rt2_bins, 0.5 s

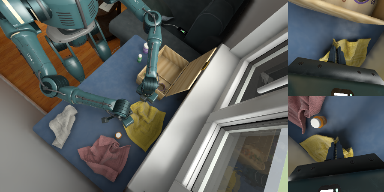R 615 -111 836, 10 2 -100, -99 8 -10, 4. L 597 59 827, 8 3 -100, 97 21 8, 4. Base. Camera 693 -198 1576, -15 33 -93, 64 75 17

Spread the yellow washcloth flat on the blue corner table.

0 128 111 179 125 102 170 255 111 139 180 134 103 128 255 128 128 128
